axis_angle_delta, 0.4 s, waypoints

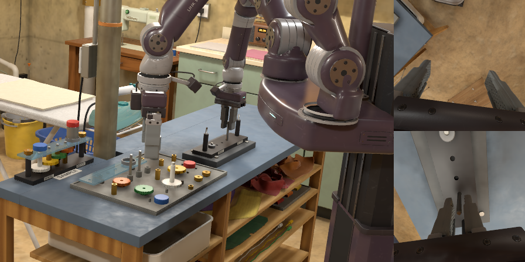R 117 -608 91, 0 1 -100, 79 -61 -1, 19. L 444 192 275, 0 0 -100, 0 100 0, 94. Base. Camera 551 1513 712, -15 -95 -29, -99 13 8

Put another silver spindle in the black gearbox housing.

right position: 1.1 1.0 5.2; rotation: 0.05 0.21 -0.98 0.6
left position: 0.0 0.0 0.0; rotation: -0.79 -0.62 -0.01 0.1
base: 0.1 0.1 0.1
